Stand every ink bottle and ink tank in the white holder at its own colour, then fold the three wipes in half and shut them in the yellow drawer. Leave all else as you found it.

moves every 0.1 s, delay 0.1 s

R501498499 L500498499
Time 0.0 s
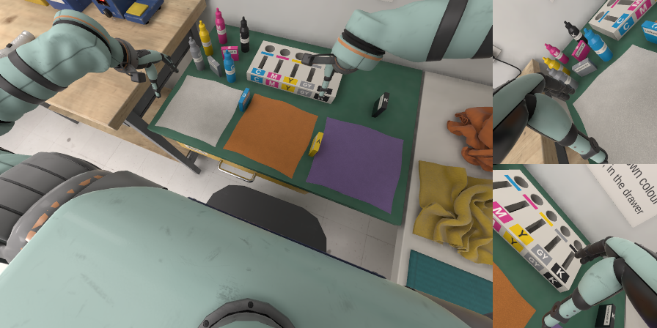C571 R551590340500600500535500594081t513490603i518589604m503590605e597514276 L436590344500600500465500406080t513510603i518411604m503410605e373550272 E521564

E493490
L501498498 E477468
R500499498 E461446
E456438
E466453
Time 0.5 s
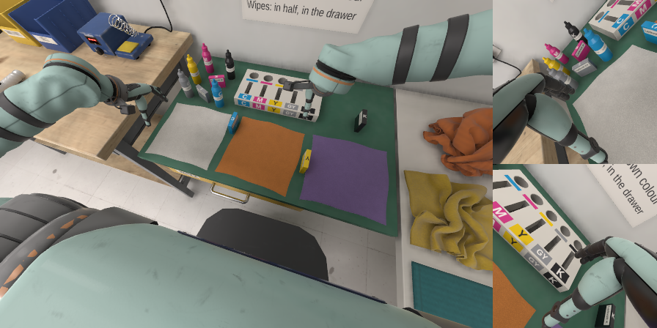C563 R540592341500600500525500597081t513490603i518589604m503590605e592516282 L425592333500600500475500403080t513510603i518411604m503410605e369552255 E515555

hold
hold
hold
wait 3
R501498499
R501497499 L500497499
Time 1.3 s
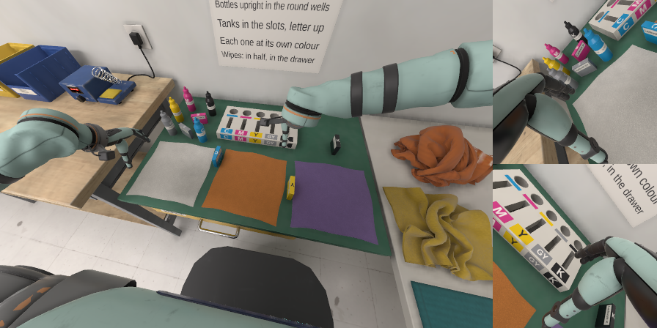C556 R529594341500600500516500599081t513490603i518589604m503590605e587519288 L416594323500600500483500401080t513510603i518411604m503410605e368554240 E510548

Re501502501 Le500503501
Re502505501 Le500507502
R501498499e503507501 Le500510503
Re504507501 L501497499e500512503
Re504508501 Le500515503
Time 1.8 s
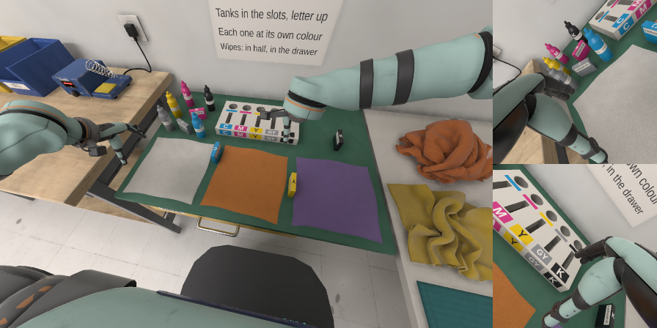C557 R529588339500600500516500599081t513490603i518589604m503590605e587514285 L415588320500600500483500401080t513510603i518411604m503410605e367551238 E510548

Re504509501 Le501516504
Re503508502 Le500514504
R500497498e502508502 Le500512504
R500500498e503510502 L501499498e501514505
Re502508502 L501499499e500512505
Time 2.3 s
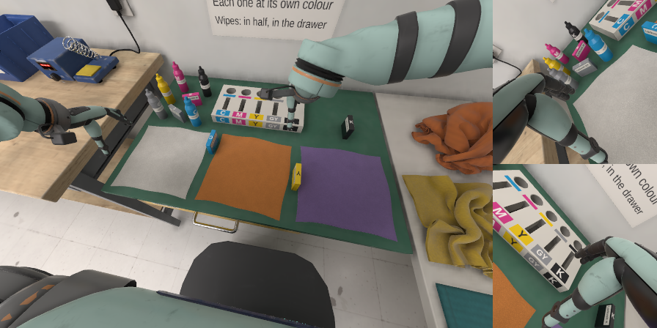C560 R527576332500600500516500599081t513490603i518589604m503590605e589507280 L414576314500600500484500401080t513510603i518411604m503410605e366548233 E510548

R501499500e501506501 L501499500e501507503
hold
hold
hold
R501500498
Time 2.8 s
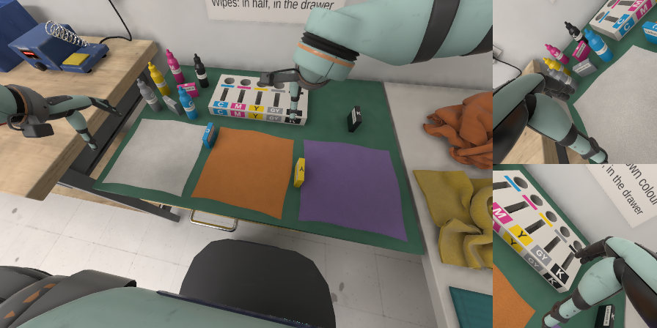C562 R527571329500600500516500599081t513490603i518589604m503590605e589503277 L414571311500600500484500401080t513510603i518411604m503410605e366546230 E510548

hold
R501500499t500501501i500499501m500498500
R502500492t500506501i500496501
R503500482500501500500t500501500i500499500m500499500
R504500472t500501500i500501500m500499500
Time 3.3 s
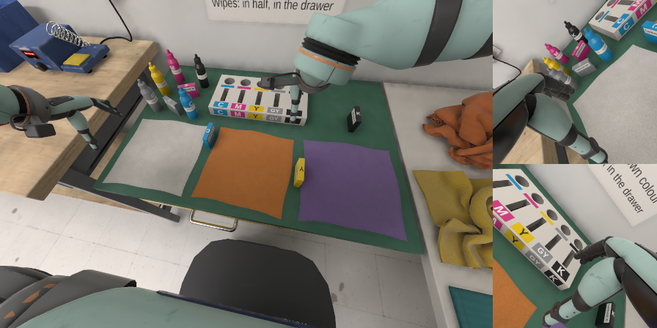C562 R527571327500600500516500599081t513493604i518585606m503588605e589503276 L414571311500600500484500401080t513510603i518411604m503410605e366546231 E510548

R505502465500501500500t500498500i500503499m500499500
R506506463500502500500
R506509464
R505512465499501500500
R505515466499501500500
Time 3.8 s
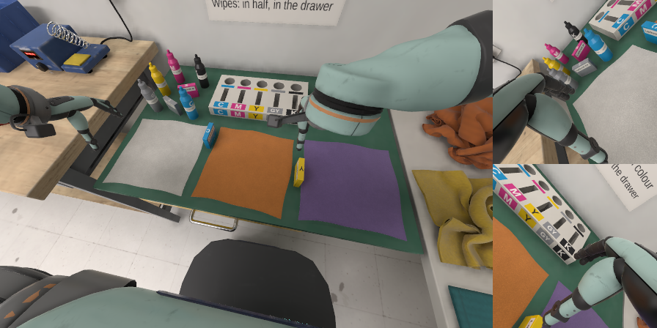C562 R530575309500600501518499598081t513491604i518587605m503587605e593501273 L414571311500600500484500401080t513510603i518411604m503410605e366546231 E510548

R505519469
R504522473
R503520480
R502515489
R501508495
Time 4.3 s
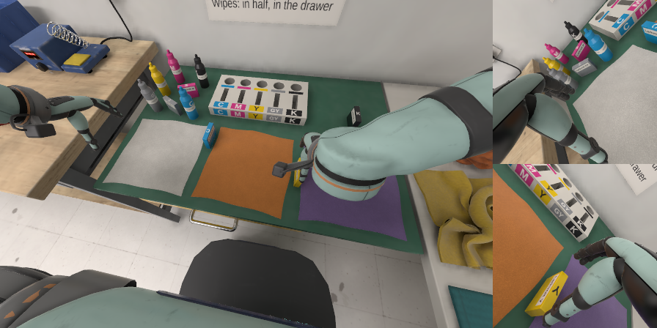C562 R532586295500600500519500598081t513491604i518587605m503587605e592504276 L414571311500600500484500401080t513510603i518411604m503410605e366546231 E510548

hold
hold
R501499499
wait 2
R502498498
hold
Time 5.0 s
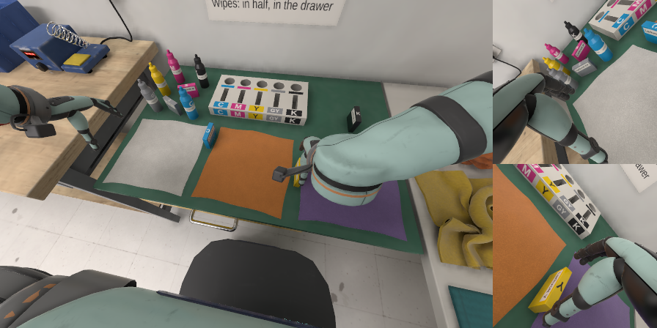C562 R532587295500600500519500598081t513491604i518587605m503587605e592505277 L414571311500600500484500401080t513510603i518411604m503410605e366546231 E510548

hold
hold
R500503499
R500507499
R500511499
R500512499501501501500
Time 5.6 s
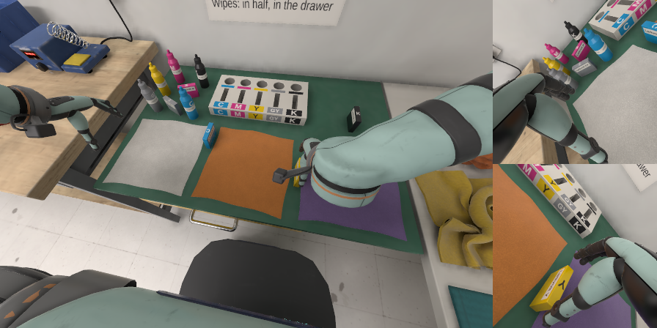C562 R532589294500600500519500598081t513491604i518587605m503587605e591506277 L414571311500600500484500401080t513510603i518411604m503410605e366546231 E510548

R501510499
R501506499
R500502499
hold
hold
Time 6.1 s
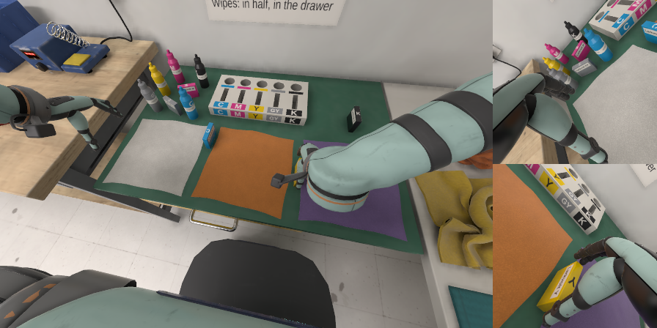C562 R532594295499600500520500598081t513491604i518587605m503587605e590510280 L414571311500600500484500401080t513510603i518411604m503410605e366546231 E510548

R501499499
Rt500505501i500496501m500497500
Rt500507501i500494501m500495500
Ri500494500m500495500
Rt500504500i500496500m500495500
Rt500503499i500497499m500495500
Rt500503500i500496500m500495500
